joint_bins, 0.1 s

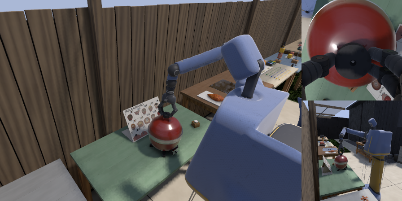R joints 109 48 -117 120 -68 7 142, 650 -236 354, -2 10 -100, 95 31 1, 49, tips 0 -36 176, 15 35 178, -15 37 178. Torso joints 856. Base. Camera -162 720 1211, 62 -59 -51, -68 -74 3

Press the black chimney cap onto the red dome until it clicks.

126 128 128 128 129 126 127 58 128 128 128 128 128 128 128 128 128 128 128 128 128
